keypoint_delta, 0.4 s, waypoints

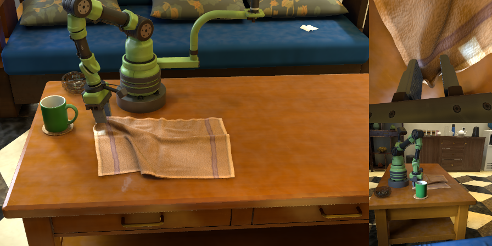R -258 836 1330, 16 99 -3, -24 0 -97, 30. Camera 866, 1 54 84, 100 -1 0

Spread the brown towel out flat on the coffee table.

R500460500499500499499500499
